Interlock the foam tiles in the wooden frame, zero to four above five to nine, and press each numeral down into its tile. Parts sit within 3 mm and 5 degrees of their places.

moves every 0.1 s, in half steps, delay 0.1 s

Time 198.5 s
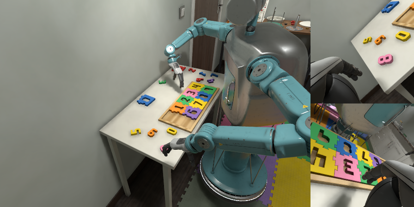C537 R529673541498600495533496406096t515487623i521605624m504607625e577598592 L514664373500600500584500446096t515512623i521394624m504394625e591587327

R516502624502544496500
R515502625503542498500
R515500625503542498500
R516500624502542499500
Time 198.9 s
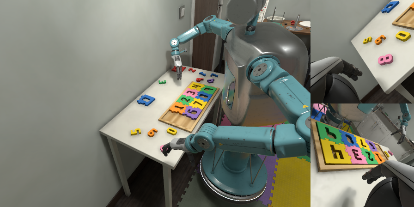C537 R532674568498600496502496400096t515487623i521605624m504607625e592597597 L514664373500600500584500446096t515512623i521394624m504394625e591587327

R515502622502542499500
R516510620503542498500
R514518616503540498500
R512526600502534499500
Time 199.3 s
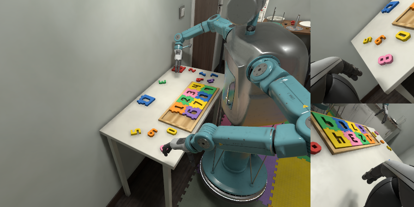C537 R536674594499600497470497405096t515487623i521605624m504607625e599596598 L514664373500600500584500446096t515512623i521394624m504394625e591587327

R510532580502528499500
R507530553502518499500
R502524532503510501500
R500512514503506501500
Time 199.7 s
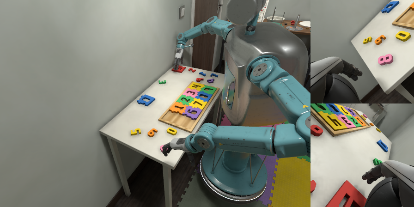C537 R538680612499600498451498413096t515487623i521605624m504607625e595600597 L514664373500600499584500446096t515512623i521394624m504394625e591587327

R501504504
R500500500
hold
hold
hold
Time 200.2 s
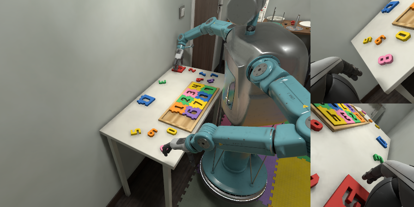C537 R538682614499600499449499414096t515487623i521605624m504607625e594601597 L514664373500600499584500446096t515512623i521394624m504394625e591587327

R498510501t500504502i500495501m500496501
R497518499
R497520499i500496500m500496500
R500516500500498500500t500507501i500501499m500495500
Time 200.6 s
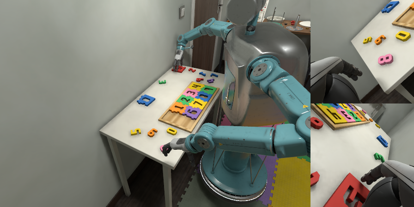C537 R538684614499600499449499414095t515490623i521597627m504603626e593602596 L514664373500600499584500446096t515512623i521394624m504394625e591587327

R500508500m500495500
Rt500501501i500503498m500495500
Rt500499501i500508498m500495500
Rm500495500
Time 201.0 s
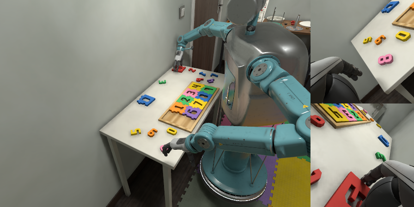C537 R538686614499600499449499414089t515493624i521596627m504598625e591603596 L514664373500600499584500446096t515512623i521394624m504394625e591587327

Rm500495500
Rm500499500
Rt500503501i500499500
Ri500499500
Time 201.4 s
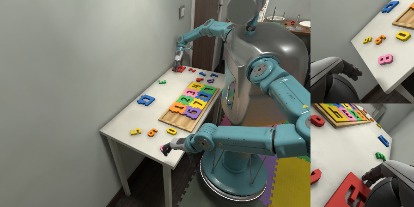C537 R538686614499600499449499414093t515491624i521603625m504594625e591603596 L514664373500600499584500446096t515512623i521394624m504394625e591587327

Ri500499500m500499500
hold
hold
R500478500
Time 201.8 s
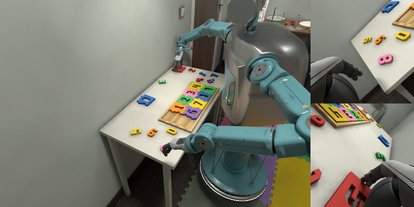C537 R538686614499600499449499414088t515493625i521597627m504595625e591603596 L514664373500600499584500446096t515512623i521394624m504394625e591587327

R499454498
R499448488
R499456474
R499470452
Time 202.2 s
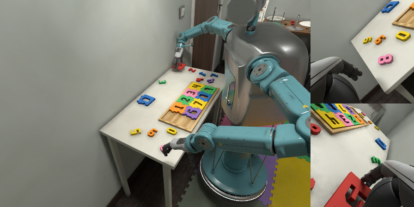C537 R538677612499600499449499414088t515493625i521597627m504595625e596599597 L514664373500600499584500446096t515512623i521394624m504394625e591587327

R498480429
R495490404497502499500
R496498384
R496500372
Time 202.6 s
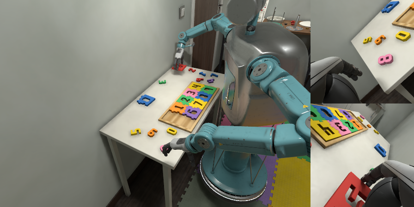C537 R537674595500600499448499414088t515493625i521597627m504595625e605595598 L514664373500600499584500446096t515512623i521394624m504394625e591587327

R495498368
R495500368500500500500
R495500368
R494500366
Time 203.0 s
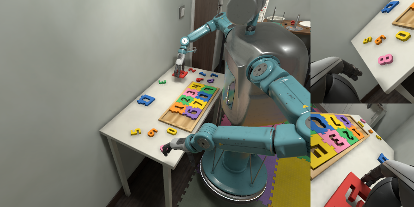C537 R536674567500600500448500414088t515493625i521597627m504595625e609594598 L514664373500600499584500446096t515512623i521394624m504394625e591587327

R495500368498502501500
R495498368
R497498367e436520495
R495500368
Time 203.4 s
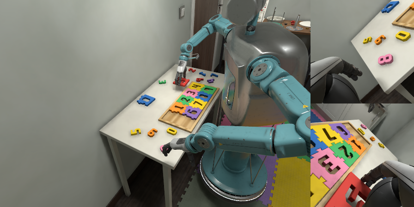C537 R535674535499600499448499415088t515494625i521597627m504595625e598598597 L514664373500600499584500446096t515512623i521394624m504394625e591587327

R494500369
R496502370
R495500371
R494498369498504501500t499500500
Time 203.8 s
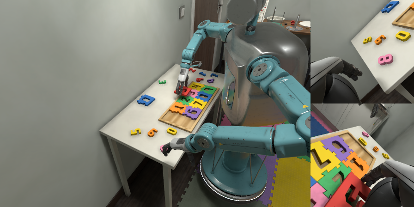C537 R534674510499600499448499415087t515494625i521597627m504595625e582603593 L514664373500600499584500446096t515512623i521394624m504394625e591587327

R494498369e394554425
R494498369e396550411
R494500369t501502500
R496504372
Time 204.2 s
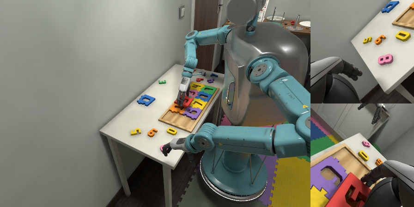C537 R532674482499600499447499415088t514493625i521597627m504595625e559615578 L514664373500600499584500446096t515512623i521394624m504394625e591587327

R496508377
R499512395t500501500
R498514415i500503499m500498500e470524416
R498514443500502500500e482514445
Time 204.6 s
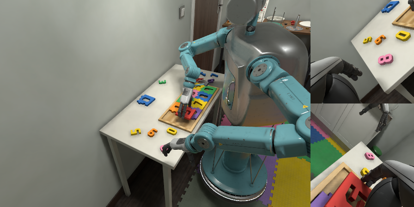C537 R532676458499600499446499416087t515494624i521597627m504595625e545625554 L514664373500600499584500446096t515512623i521394624m504394625e591587327

R498510468t499502500
R500506486
hold
R500500500498500501500m500498500
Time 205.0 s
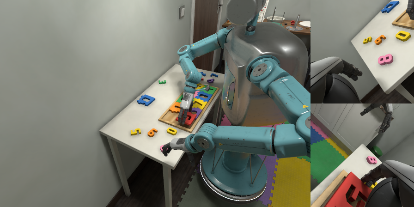C537 R531677451500600499446499416086t515495624i521597627m504594625e542627545 L514664373500600499584500446096t515512623i521394624m504394625e591587327

hold
hold
R497506499
R497514499497500499500
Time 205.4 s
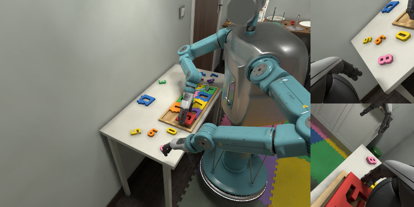C537 R531677451499600499446498416086t515495624i521597627m504594625e543627546 L514664373500600499584500446096t515512623i521394624m504394625e591587327

R497518499m500498500
R497516499
R499512498500502500500
R500508500
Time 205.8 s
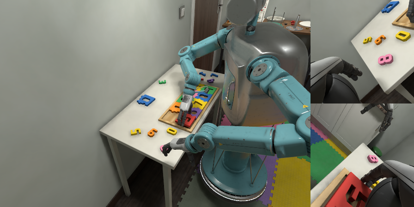C537 R531681451499600498445498416085t515495624i521597627m504594625e544629546 L514664373500600499584500446096t515512623i521394624m504394625e591587327

R500506500
R500502500
Rt499502501
hold
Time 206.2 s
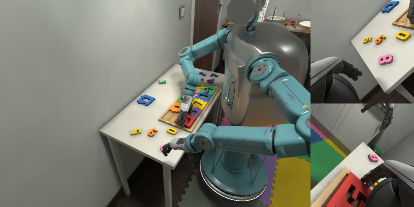C537 R531682451499600498445498417085t515495624i521597627m504594625e544630546 L514664373500600499584500446096t515512623i521394624m504394625e591587327

Ri500502499
Rt500501500i500501500m500499500
Rt500499500m500501500
Rt500498499i500503499m500502500
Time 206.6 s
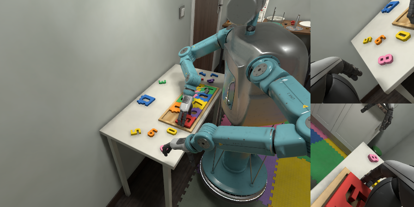C537 R531682451499600498445498417085t514495625i521596627m504594625e544630546 L514664373500600499584500446096t515512623i521394624m504394625e591587327

Rt500498499i500503499m500503500
Rt500497499i500504499m500503500
Ri500506498m500505500
Rt501498500i500507498m500507500
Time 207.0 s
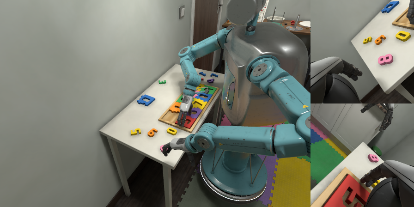C537 R531682451499600498445498417092t514491624i521599626m504598625e544630546 L514664373500600499584500446096t515512623i521394624m504394625e591587327

hold
Ri501504499
hold
hold
